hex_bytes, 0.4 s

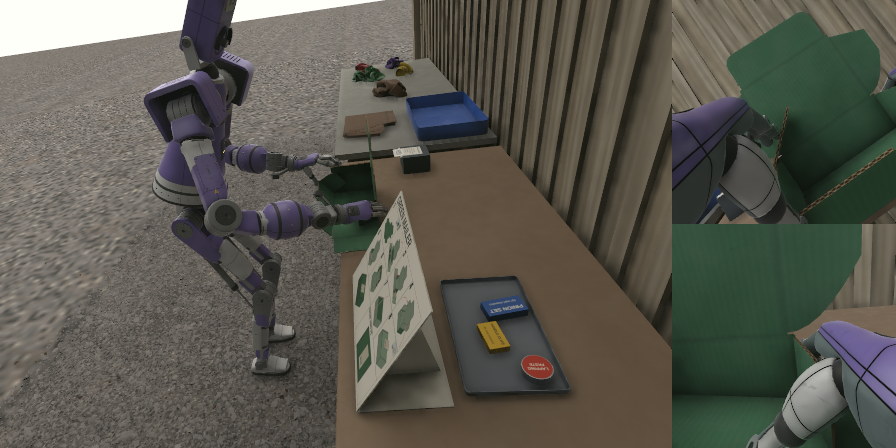R 17 727 1205, 31 67 67, 94 -30 -14, 96, tips 27 -13 123, 21 98 126, 4 106 125, -13 107 122. L -118 667 1407, 69 71 -15, -69 71 14, 96, tips 15 13 123, 19 -107 124, 4 -106 125, -12 -107 122. Base. Camera 1532, -7 53 84, 99 13 0

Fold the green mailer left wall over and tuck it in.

80080080080080080018E80C7FD80380080080080080080080080080081A69B9643E886D878000800800800800800800800800800800800800800800800
